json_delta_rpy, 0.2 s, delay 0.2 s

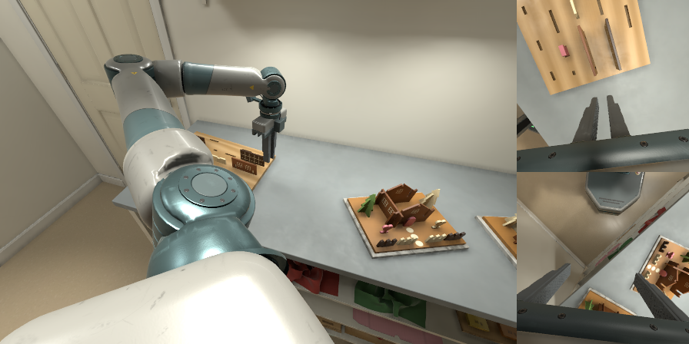R 600 -24 300, 0 0 -100, 0 100 0, 128. L 329 618 126, 1 -1 -100, 84 55 0, 18. Base. Head 69 43. Camera 84 80 604, 26 68 -68, 93 -36 0

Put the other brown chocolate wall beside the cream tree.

{"left": {"position": {"x": -20.0, "y": 19.3, "z": -10.5}, "rotation": {"roll": 0.0, "pitch": -0.3, "yaw": 1.8}}}
